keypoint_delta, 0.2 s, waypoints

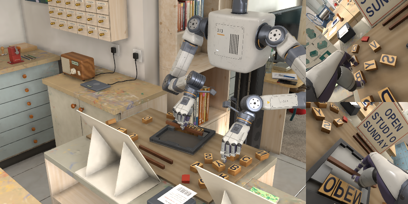R 130 755 1474, -6 100 4, -57 0 -82, 0, tips 15 36 124, 16 57 125, 7 45 63, -10 43 56, -22 41 51. L 285 749 1200, 0 100 0, 70 0 71, 33, tips 15 -14 124, 15 -79 125, 7 -43 74, -10 -40 66, -21 -39 60. Base. Camera 825, -1 39 92, 100 2 0

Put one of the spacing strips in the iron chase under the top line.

R501502501495500494500500501t502516494i503485494m500500500r500499500l501499501 L499500501498501496504501503t500500500i500500500m500500499r500500500l500500500 B500501500
